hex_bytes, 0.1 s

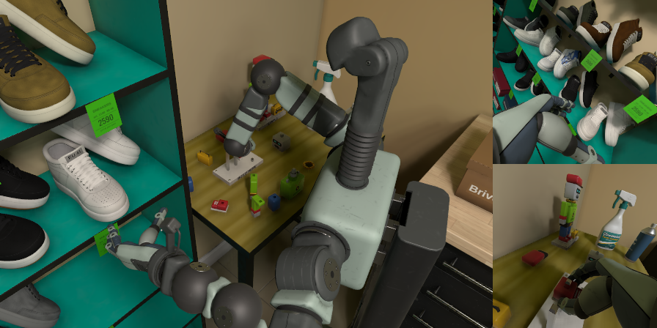R -25 896 1090, -39 83 40, 71 -1 71, 26, tips 13 19 104, 20 58 105, 5 58 105, -8 36 47. L -191 550 464, -16 12 98, 94 -30 19, 81, tips 13 10 103, 18 -89 104, 3 -89 105, -11 -90 102. Base. Camera 986, 1 66 75, 100 -1 0

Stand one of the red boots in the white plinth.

7B5800871800800800DAC800800800800800800800800800800800800800800800800800800000800800800800800800800800800800800800800800800
